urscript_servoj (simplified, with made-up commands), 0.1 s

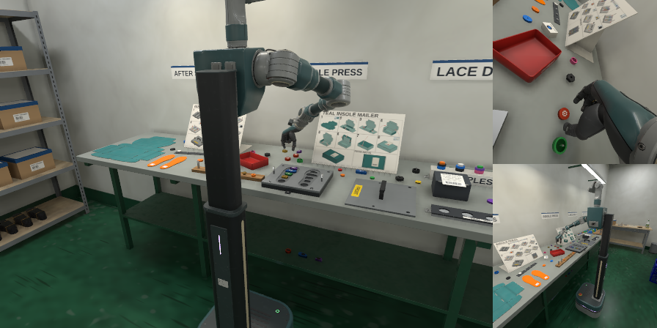R joints 69 24 -100 67 104 -33 -41, 591 12 81, 0 0 -100, 34 94 0, 29, tips 15 16 125, 15 78 125, 6 44 74, -10 41 66, -22 39 60. Torso joints 885. Base. Camera -922 -566 603, 81 46 -35, 48 -88 -4
servoj([1.1978, 0.4223, -1.7503, 1.1651, 1.8134, -0.5813, -0.7076])
rq_move(177)
set_thumb([0.015, 0.016, 0.125])
set_index([0.015, 0.078, 0.125])
set_middle([0.006, 0.044, 0.074])
set_ring([-0.010, 0.041, 0.066])
set_little([-0.022, 0.039, 0.060])
set_torso([0.885])
set_base([0.000, 0.000, 0.0000])

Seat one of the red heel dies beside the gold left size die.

servoj([1.2217, 0.3683, -1.8648, 1.1256, 1.7270, -0.4421, -0.4310])
set_thumb([0.015, 0.017, 0.124])
set_index([0.015, 0.077, 0.125])
set_ring([-0.010, 0.040, 0.065])
set_torso([0.883])
set_base([0.000, 0.000, 0.0001])
